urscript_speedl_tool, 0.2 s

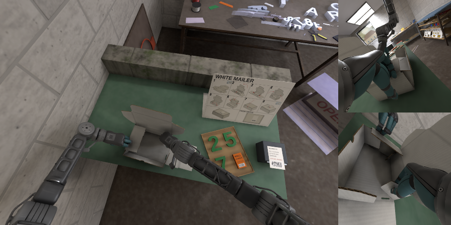R -15 829 187, 4 98 17, -75 -9 66, 0, tips 14 40 123, 17 51 125, 7 45 63, -10 43 55. L -234 805 158, 38 92 -7, -91 39 12, 26, tips -3 -1 123, 21 -38 101, 5 -47 98, -10 -40 66. Base. Head -5 66. Camera 1738, 0 91 41, 100 0 0

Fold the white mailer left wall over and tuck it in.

speedl(in_tool([0.000, 0.000, 0.000, 0.00, 0.00, 0.00]), a=5) # right
rq_move(255) # right
set_thumb([0.000, 0.000, 0.000]) # right
set_index([0.000, 0.000, 0.000]) # right
set_middle([0.000, 0.000, 0.000]) # right
set_ring([0.000, 0.000, 0.000]) # right
speedl(in_tool([0.000, 0.000, 0.000, 0.00, 0.00, 0.00]), a=5) # left
rq_move(181) # left
set_thumb([-0.001, 0.009, -0.002]) # left
set_index([-0.004, -0.017, 0.011]) # left
set_middle([0.000, 0.007, 0.000]) # left
set_ring([0.000, 0.000, 0.000]) # left
set_base([0.000, 0.000, 0.00])
set_head([0.00, 0.00])
